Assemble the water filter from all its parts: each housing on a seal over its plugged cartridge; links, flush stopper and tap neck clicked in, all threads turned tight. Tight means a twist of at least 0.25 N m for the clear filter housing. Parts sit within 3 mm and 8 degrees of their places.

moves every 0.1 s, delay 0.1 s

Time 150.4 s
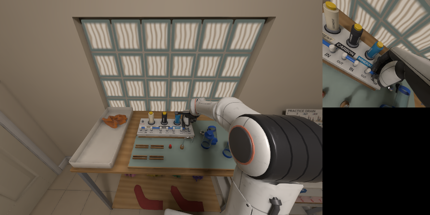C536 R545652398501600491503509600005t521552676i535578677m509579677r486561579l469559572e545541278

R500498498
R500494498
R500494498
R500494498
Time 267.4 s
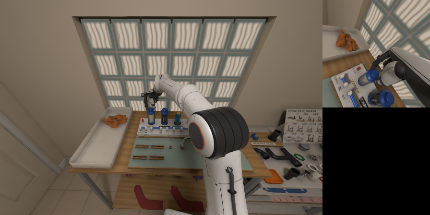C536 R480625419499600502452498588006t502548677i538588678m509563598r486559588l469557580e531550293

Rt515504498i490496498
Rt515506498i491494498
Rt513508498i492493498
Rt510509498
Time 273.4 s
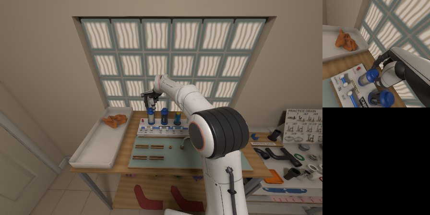C536 R480625419499600502453498588011t506545676i534591678m509563598r486559588l469557580e531550293

Rt514507498i492493498
Rt512508498i495492498
Rt507498500i496502500
Rt506496500i498505500
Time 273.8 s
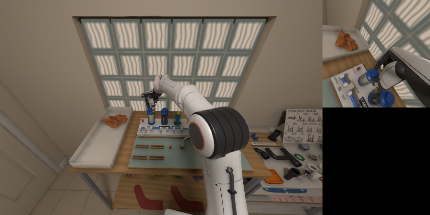C536 R480625419499600502453498588016t515542676i523595678m509563598r486559588l469557580e531550293

Rt503496500i500504500
Rt493498500i507502500
Rt484503500i515497500
Rt480509500i520492500
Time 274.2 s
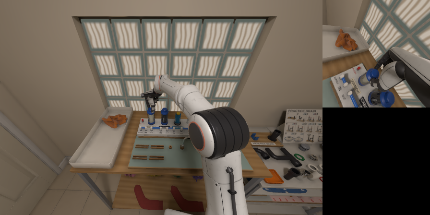C536 R480625419499600502453498588022t520538676i522599678m509563598r486559588l469557580e531549293

Rt484511500i515489500
Rt494511500i507490499
Rt503510499i498490498
Rt508510499i495490498
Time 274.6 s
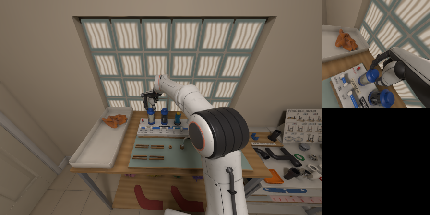C536 R480625419499600502453498588008t498547677i543589678m509563598r486559588l469557580e530550293

Rt508505500i495494499
hold
Rt508504500i496496498
Ri496496498
Rt510504500i495496498
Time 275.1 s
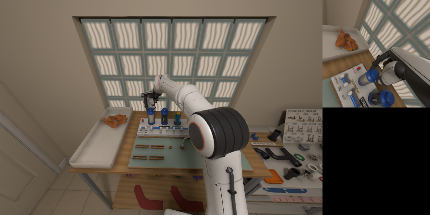C536 R480625419499600502453498588003t500550676i540586678m509563598r486559588l469557580e530550293

Rt511503500i495496499
Rt512503500i494497499
Rt512504500
Ri495496498
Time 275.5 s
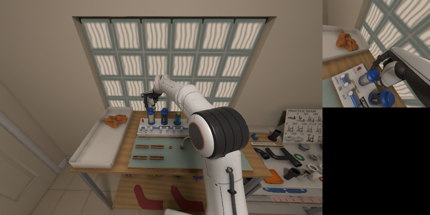C536 R479625419499600502452498588007t501548676i537588678m509563598r486559588l469557580e531550293

Rt509506499i497495498
Rt506501500i499499499
Rt503496501i502504500
Rt502494501i502506500
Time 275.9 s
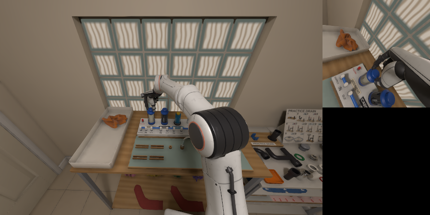C536 R480625419499600502452498588009t503547675i535590678m509563598r486559588l469557580e531550293

Rt504494501i498506500
Rt508494500i492505500
Rt513495500i488504500
Rt513497500i488503500
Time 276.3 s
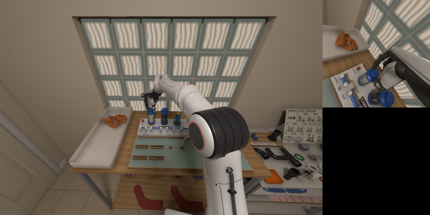C536 R480625419499600502453498588019t508540677i533597678m509563598r486559588l469557580e530550293

Rt499500500i501499500m500500501
Rt503498500i498499500m500499506r500498504l500499502
Rt503498500i498498500m500499507r500497505l501498504
Rt506499500i495502500r500499505l501498504
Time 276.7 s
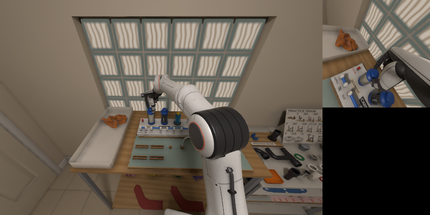C536 R480625419499600502453498588022t515537677i526598678m509563600r486559589l469557580e530550293

Rt503502500i498501500
R501498499t501510498i500494498m500500498r500501499l501500499
Rt500504500i499495500m499500500r500500501l500500501
Rt500503500
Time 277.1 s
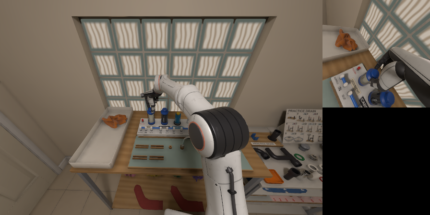C536 R480625419499600502453498588021t521539676i522598678m509562605r486557593l470555584e530550293

Rt501506499i501494499m500499500r500500499l500501500
Rt502518495i503482495m500500496r500500496l501501497
Rt502529491i504472491l501501496
Rm500500495r500500496l501501496
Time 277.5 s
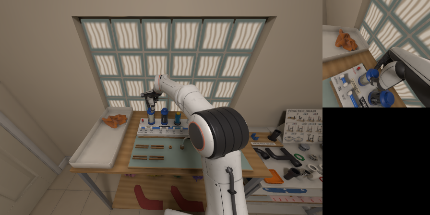C536 R480625419499600502453498588016t522542676i522595678m509562602r486557591l470556582e530550293

Rt502529491i503472491m500500496r500500496l501501496
R501498499i504472491m500500496r500500496
Rm500500496r500501496l500501497
Rm500500496r500501496l500501497
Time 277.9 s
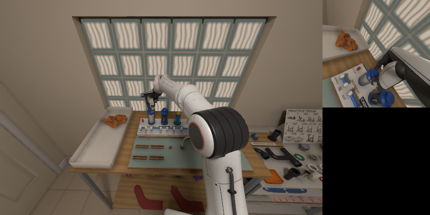C536 R480625419499600502453498588015t521543676i521595677m509562598r486557587l470557578e531550293

Rm500500496r500501496l500501497
R501498499500506500500m500500496r500501496l500501497
R501498498500512500500m500501496l500501497
R501498498501515500500r499502498
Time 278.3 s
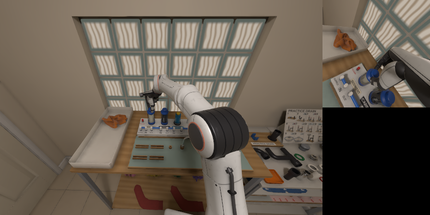C536 R480625419499600501459498591015t520543676i522595677m509562592r486558582l469559574e530549293

R501499498501516500500
R501499498500516499500t507528491m500501499r499502499
R502499499500516499500
R502499499500513499500t512528491m500501499r500502499
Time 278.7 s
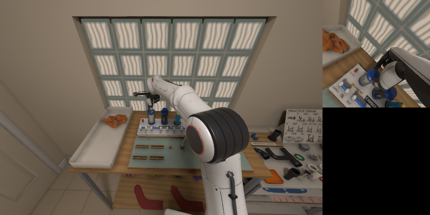C536 R479625419499600502481498598015t515543676i523595678m509563590r486560580l469559573e529548290

R501499498500499500500
hold
Rt513529491
hold
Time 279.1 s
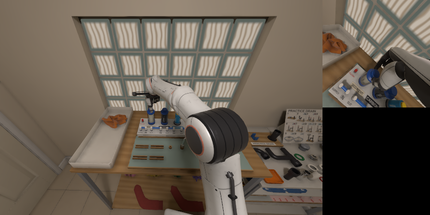C536 R479625419499600502482498598015t516543676i523595678m509564589r486561580l469559572e528548290

Rt513529490
hold
R501499499500502500500t514529490
R501499499500505500500
R501499498500507500500
R501499498500507500500t516529490i502473491
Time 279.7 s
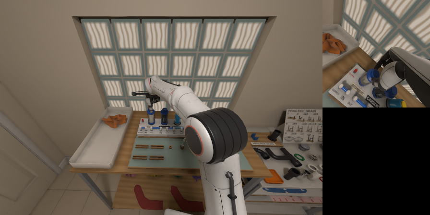C536 R479625419499600502486498599015t516543676i523594678m509564589r486561580l469559572e528549290

R501499498500505500500
R501499499500498500500
Rt518529490
hold
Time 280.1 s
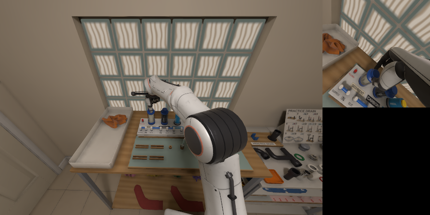C536 R479625419499600502486497599015t516543676i523594677m509564589r486561580l469559572e527548290

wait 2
Rt509515496i500486496
Rt499500500i500499500
Rt500499500i500501500
Rt501499500i501502500
R501498498t501499500i500502500
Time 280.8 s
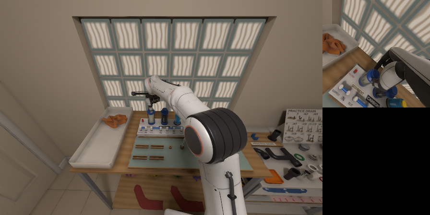C536 R479625419499600502486497599018t515541676i523596678m509564589r486561580l469559572e527549290

Rt501498500i500502500
Rt503491500i499506500m500499506r500497504l501498503
R501498499t504492500i499506500m500499508r500498504l501496505
Ri499504500m500499508r500497510l500499506
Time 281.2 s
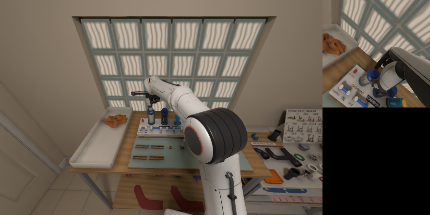C536 R479625419499600502487498599025t517536676i522601678m509563592r486560582l469558574e527548290

Rt502498500i499500500m500500509l500499504
R502497499t502499501i500498500m500499508r500500505
R503487498i500498500r500500503l500500502
R507477497500499500500t501501500i500499500m500500503r500499504l501499506
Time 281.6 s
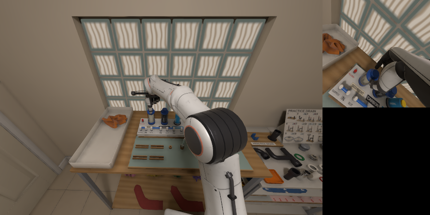C536 R479624419499600502487498599030t520532676i522603678m509562602r486558590l469556579e527548290

R517475493501495499500t500499500m500500502r500500503
R529480489501491497500i499501500r500499502
R540487485501488497500r500500501
R547491483502486497500t500498500i500502500
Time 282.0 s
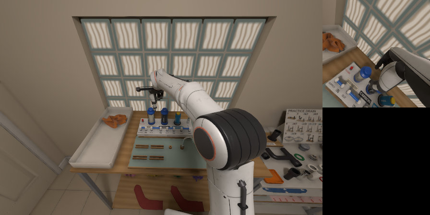C536 R488615416502600504478497597030t521531676i521602678m509562605r486557594l470555585e531545285

R550494481502486496500
R549494481501486496500t500498500i500502500
R549496482501485496500
R550497482501485496500t501498500i500502500
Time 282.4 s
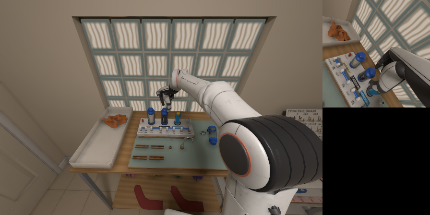C536 R510613409506599508456496590033t521529676i522604678m509562606r486557594l470555585e539541275

R550500481500486495500i500501500
R550503481500486495500t500497500i500502500
R550506481501486496500t500498500i500501500
R550509481502486497500t500498500i500502500
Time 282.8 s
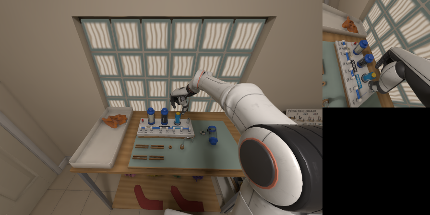C536 R531613401511599512437497578036t521527676i522606678m509562606r486557594l470555585e544539269

R549512481502486497500
R548516482502486497500t500498500i500502500
R547518482502486497500
R547521482502487497500t500498500
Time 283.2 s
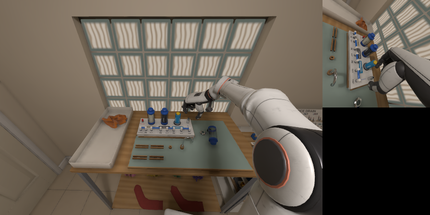C536 R552619394511597520422496562039t522525676i522608678m509562606r486557594l470555585e548538266

R545523482502487497500i500501500
R545524482502487497500t500498500i500502500
R545523483502487497500
R545524483501487497500t500498500
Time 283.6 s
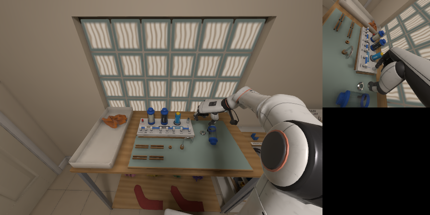C536 R572628387510596528411496545041t522523676i522610678m509562606r486557594l470555585e553539269

R543523483501487497500
R538522485502488497500
R525521489501492498500
R513520494
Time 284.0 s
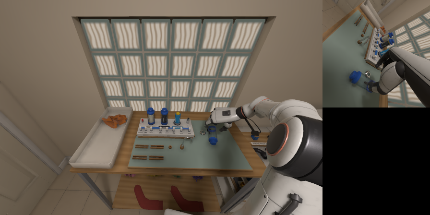C536 R589638381508594534404498527043t522522676i522610678m509562606r486557594l470555585e561542274

R505512497498500499500
R501504499
hold
hold
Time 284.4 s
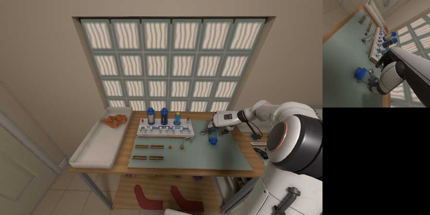C536 R591643380508594533403499526043t522522676i522610678m509562606r486557594l470555585e564544277

hold
hold
hold
R499499499
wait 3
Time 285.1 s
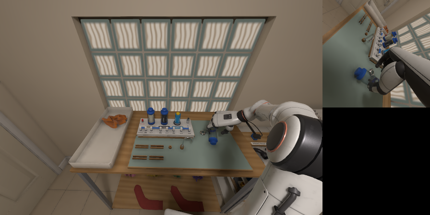C536 R591643380508594532404499526043t522522676i522610678m509562606r486557594l470555585e564544277

R500508499
R501516500500499500500
R501520500
R500520499
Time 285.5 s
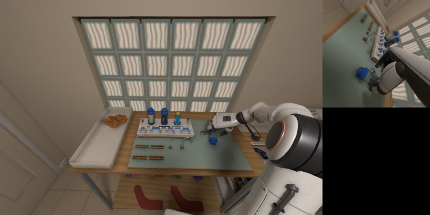C536 R591648380508594532403499525043t522522676i522610678m509562606r486557594l470555585e565544278

R500520498
R500519498
R500517499
R499514499
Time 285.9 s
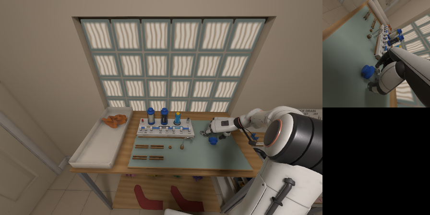C536 R591657380508594532403499525043t522522676i522610678m509562606r486557594l470555585e567546281

R499507499
hold
hold
Rt500504500i500498500
Rt500506500i500496500
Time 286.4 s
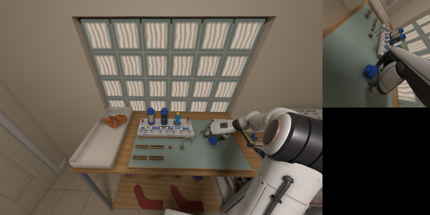C536 R591660380508594533403499525043t522522676i522610678m509562606r486557594l470555585e568547283

Rt500506500i500496500
Rt500505500i500496500
Rt500504500i500496500
Rt500504500i500496500
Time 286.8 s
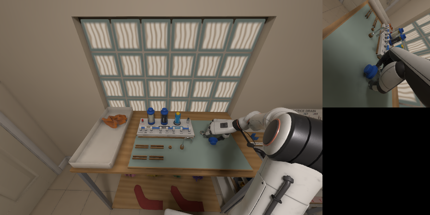C536 R591660380508594533403499525035t522528677i522606678m509562606r486557594l470555585e568547283

Rt499500500i500501500
Rt500507499i500494499m500500498r500500498l500500498
Rt501514498i501486498m500499495r500500496l501500496
Rt502520496i502480496r500500496
Rm500500495r500500496l501501496
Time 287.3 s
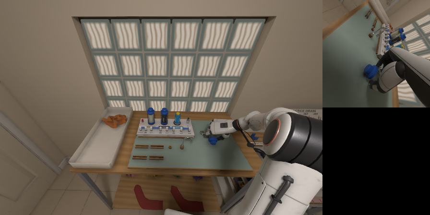C536 R591660380508594533403499525032t521530677i521604678m509562604r486557592l470555583e568547283

Rt501521496i502480496m500500495r500500496l501501496
Rt501520496r500500496
Rm500500496r500501496l501501497
Rm500500496r500501496l500501497
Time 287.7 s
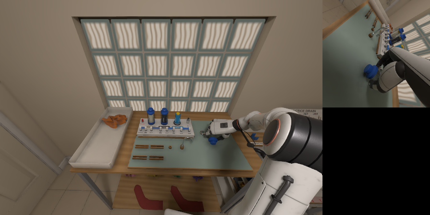C536 R591660380508594533403499525030t522531677i521603678m509561597r486557587l470556578e568547283

R500497499
R500486497m500500496r499501496l500501497
R499475495499500500500
R499475494495503502500m500501497r499501497l500501498
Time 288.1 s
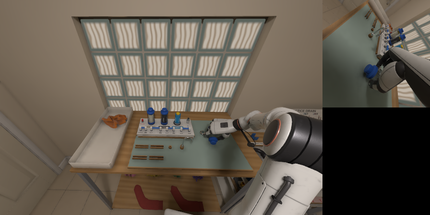C536 R591659380508594532403499525030t522531677i521603678m509561593r487558583l470557575e567546282

R499483494490507506500
R499489496487509508500m500502498r500502498l500501499
R499491496487510508500
R499491495487510508500
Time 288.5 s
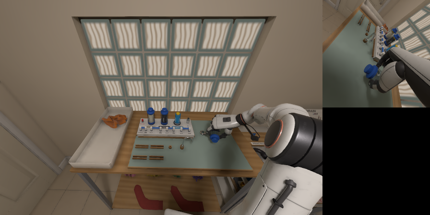C536 R591649377503598520406496534031t522531677i521603678m509562590r486559580l469559573e567546281

R500490493486510508500
R500490493486510508500
R499491492486510508500
R499492492487509508500
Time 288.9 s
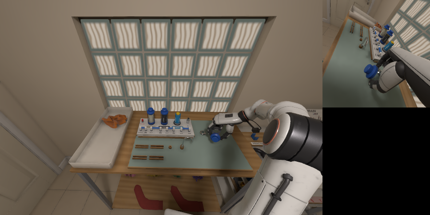C536 R590646373493600499413494550031t522531677i521603678m509564589r486560580l469559573e569548284

R500492492487509508500
R500492492486510508500
R500493491486510508500
R500495491486510508500
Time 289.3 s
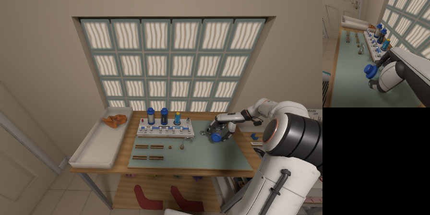C536 R589642369479596480423496563031t522531677i521603678m509564589r486560580l469559573e573551287

R500496491487510509500
R500497491489509511500
R500497490491509512500
R501499489492510513500
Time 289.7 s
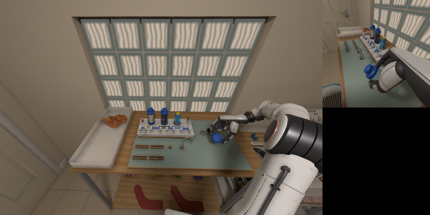C536 R588640365462586467433499574031t522531677i521603678m509564589r486560580l469559573e577554289

R501500489493510514500
R501501489493510514500
R500501489493510515500
R500502489492510515500
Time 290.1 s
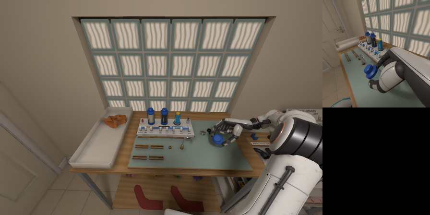C536 R587640360440572465446496584031t521531677i521603678m509564589r486560580l469559573e582556289

R500503489492509514500
R499503488493509514500
R499503487493510514500
R500503487493510514500
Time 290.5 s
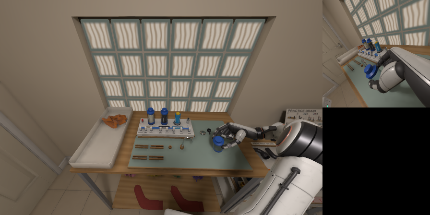C536 R587640356421552468460495592031t521531677i521603678m509564589r486560580l469559573e587559288

R499503488493509514500
R499504490493509514500
R499505491493509513500
R499507492495506509500
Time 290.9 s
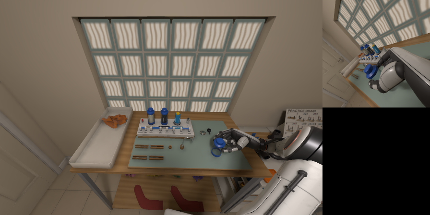C536 R586641352408531477475499597031t521531677i521603678m509564589r486560580l469559573e592561286

R498510493497503504500
R498507496
R499502498500500500500
hold
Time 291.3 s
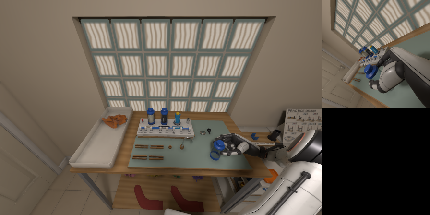C536 R585644350404521482482502598031t521531677i521603678m509564589r486560580l469559573e595563285

hold
R499499499
R499501498500500500500
R499503498500500501500
R499504499
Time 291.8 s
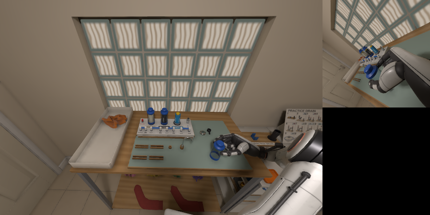C536 R585644349404521482482502598031t521531677i521603678m509564589r486560580l469559573e595563285

R499504499
R499503499
R499503499
R499504499
